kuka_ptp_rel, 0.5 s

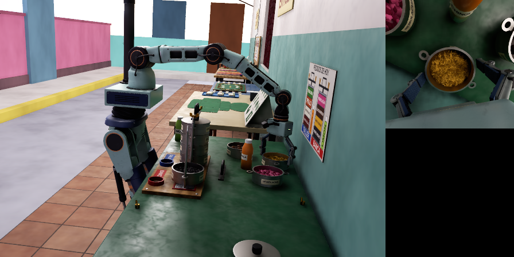R joints 12 78 2 46 -2 57 122, 685 -127 35, -1 1 -100, -74 67 1, 138. Torso joints 423. Base. Camera 496 -1684 548, -12 96 -25, 99 14 5

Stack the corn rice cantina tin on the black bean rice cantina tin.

PTP_REL {A1 -0.18, A2 0.41, A3 -0.24, A4 -0.34, A5 -0.03, A6 -0.03, A7 0.49}
